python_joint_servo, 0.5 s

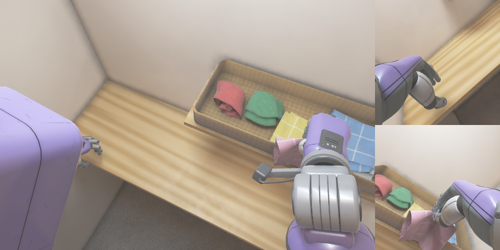R joints 62 48 -5 123 46 -99 27, 492 -297 1243, 34 0 -94, 94 -1 34, 0, tips 16 42 122, 21 56 125, 4 55 124, -13 52 122. L joints -9 23 15 131 34 -64 -8, 348 272 896, 13 -3 -99, -97 20 -14, 39, tips 15 -20 124, 21 -74 125, 4 -74 126, -13 -75 122. Torso joints 505. Base. Camera 183 -213 1748, 42 26 -87, 44 -90 -5
right.servo_j([1.078, 0.838, -0.080, 2.144, 0.810, -1.735, 0.480])
right.gripper.move(0.000)
right.move_thumb(0.016, 0.042, 0.122)
right.move_index(0.021, 0.056, 0.125)
right.move_middle(0.004, 0.055, 0.124)
right.move_ring(-0.013, 0.052, 0.122)
left.servo_j([-0.155, 0.403, 0.263, 2.281, 0.597, -1.119, -0.136])
left.gripper.move(0.039)
left.move_thumb(0.015, -0.020, 0.124)
left.move_index(0.021, -0.074, 0.125)
left.move_middle(0.004, -0.074, 0.126)
left.move_ring(-0.013, -0.075, 0.122)
torso.move(0.505)
base.move(0.000, 0.000, 0.000)

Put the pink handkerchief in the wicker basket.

right.servo_j([1.184, 0.759, -0.233, 1.903, 0.753, -1.702, 0.405])
right.move_thumb(0.017, 0.052, 0.118)
right.move_index(0.021, 0.047, 0.122)
right.move_middle(0.004, 0.053, 0.123)
left.servo_j([-0.155, 0.403, 0.263, 2.280, 0.598, -1.119, -0.136])
left.move_thumb(0.015, -0.019, 0.124)
